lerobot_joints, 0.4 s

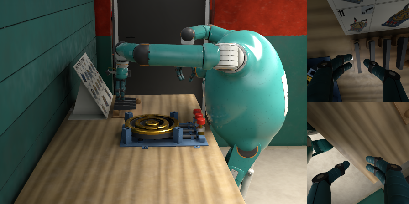R joints 76 76 -54 141 98 -92 104, 288 -205 154, 1 0 -100, 94 -35 1, 39, tips 0 -29 145, 12 27 147, -12 27 147. L joints 94 36 -77 73 -90 86 -24, 546 77 108, 4 2 -100, 17 -99 -1, 27, tips 0 22 145, 12 -21 147, -12 -21 146. Torso joints 482. Base. Camera -183 1830 628, 29 -91 -28, -95 -31 0
{"right_j1.pos": 75.8, "right_j2.pos": 75.6, "right_j3.pos": -53.6, "right_j4.pos": 141.5, "right_j5.pos": 97.6, "right_j6.pos": -92.4, "right_j7.pos": 103.8, "right_grip.pos": 31, "right_thumb_x.pos": 0.0, "right_thumb_y.pos": -28.8, "right_thumb_z.pos": 145.3, "right_index_x.pos": 11.5, "right_index_y.pos": 27.0, "right_index_z.pos": 146.7, "right_middle_x.pos": -11.5, "right_middle_y.pos": 27.3, "right_middle_z.pos": 146.9, "left_j1.pos": 94.2, "left_j2.pos": 36.5, "left_j3.pos": -76.9, "left_j4.pos": 73.4, "left_j5.pos": -89.8, "left_j6.pos": 85.7, "left_j7.pos": -24.0, "left_grip.pos": 21, "left_thumb_x.pos": 0.0, "left_thumb_y.pos": 22.3, "left_thumb_z.pos": 145.4, "left_index_x.pos": 11.5, "left_index_y.pos": -21.1, "left_index_z.pos": 146.5, "left_middle_x.pos": -11.5, "left_middle_y.pos": -21.5, "left_middle_z.pos": 146.4, "t1.pos": 481.5, "forward.pos": 0.0, "left.pos": 0.0, "turn_left.pos": 0.0}

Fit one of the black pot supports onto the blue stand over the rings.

{"right_j1.pos": 75.8, "right_j2.pos": 75.6, "right_j3.pos": -53.6, "right_j4.pos": 141.5, "right_j5.pos": 97.6, "right_j6.pos": -92.4, "right_j7.pos": 103.8, "right_grip.pos": 31, "right_thumb_x.pos": 0.0, "right_thumb_y.pos": -28.5, "right_thumb_z.pos": 146.1, "right_index_x.pos": 11.5, "right_index_y.pos": 26.7, "right_index_z.pos": 146.7, "right_middle_x.pos": -11.5, "right_middle_y.pos": 26.5, "right_middle_z.pos": 146.8, "left_j1.pos": 93.8, "left_j2.pos": 35.2, "left_j3.pos": -77.2, "left_j4.pos": 68.7, "left_j5.pos": -90.6, "left_j6.pos": 84.8, "left_j7.pos": -18.9, "left_grip.pos": 21, "left_thumb_x.pos": 0.0, "left_thumb_y.pos": 22.6, "left_thumb_z.pos": 145.7, "left_index_x.pos": 11.5, "left_index_y.pos": -21.4, "left_index_z.pos": 146.8, "left_middle_x.pos": -11.5, "left_middle_y.pos": -21.6, "left_middle_z.pos": 146.7, "t1.pos": 481.5, "forward.pos": 0.0, "left.pos": 0.0, "turn_left.pos": 0.0}
